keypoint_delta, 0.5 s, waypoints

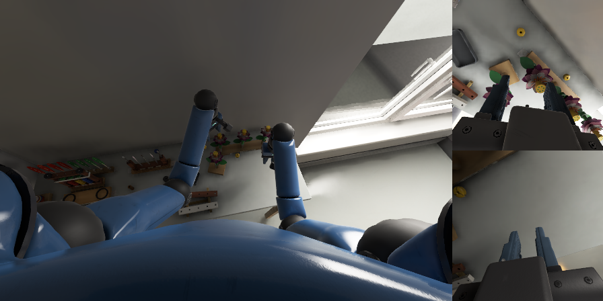R 195 748 349, -1 100 0, 100 1 -4, 26. L -61 669 446, 3 100 9, 71 -8 70, 55. Base. Head 3 62. Camera 869, 0 88 47, 100 0 0

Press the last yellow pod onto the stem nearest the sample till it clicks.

R499500499501499501501499501 L424504471501495512501500513 B500500500 E500500
